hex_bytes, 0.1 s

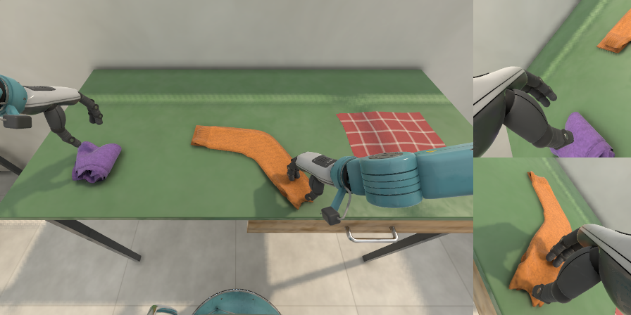R 157 454 243, -1 100 3, -45 -3 89, 44, tips 15 16 125, 21 75 125, 4 75 125. L -344 353 331, 0 100 0, -25 0 -97, 55, tips 15 -12 125, 21 -82 125, 4 -82 125. Base. Head 0 54. Camera 1286, 0 81 58, 100 0 0

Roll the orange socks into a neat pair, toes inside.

8057F3842800800800A2080181C8008007EB8008007EB8008008008008008008006D5800800800800800800800800800800800800800800
